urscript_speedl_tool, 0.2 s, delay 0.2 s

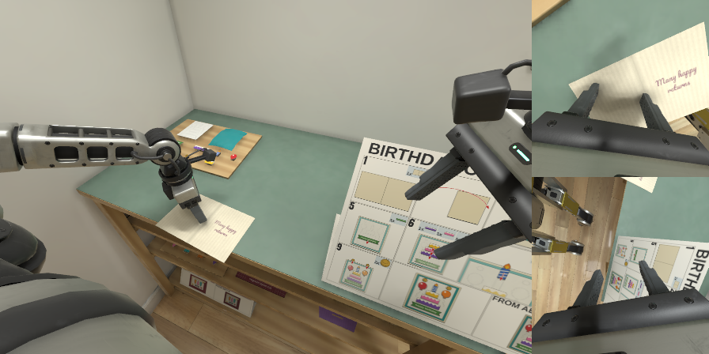R 190 204 155, -20 96 18, -6 -20 98, 62. L -182 462 389, 14 99 7, 43 0 -90, 70. Base. Head 30 42. Camera 1326, 0 67 74, 100 0 0

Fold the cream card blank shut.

speedl(in_tool([0.087, 0.069, 0.161, -0.16, 0.38, 1.27]), a=5) # right
rq_move(112) # right
speedl(in_tool([0.015, 0.001, -0.066, 0.01, 0.12, -0.08]), a=5) # left
rq_move(185) # left
set_base([0.000, 0.000, 0.00])
set_head([0.00, 0.00])
